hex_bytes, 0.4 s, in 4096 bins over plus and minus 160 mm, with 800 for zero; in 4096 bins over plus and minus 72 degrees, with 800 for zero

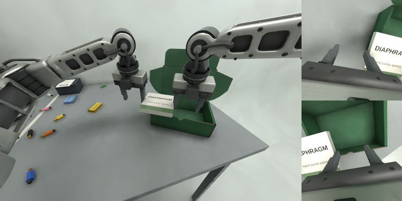R 131 226 297, 5 99 16, 96 -1 -28, 68. L -69 226 356, 3 99 16, 96 2 -27, 68. Base. Head 18 34. Camera 347, 0 55 83, 100 0 0

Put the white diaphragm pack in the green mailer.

9ABB5F87D7FD7FC8115E39C0B6C8797FB8008075DB800800800800800
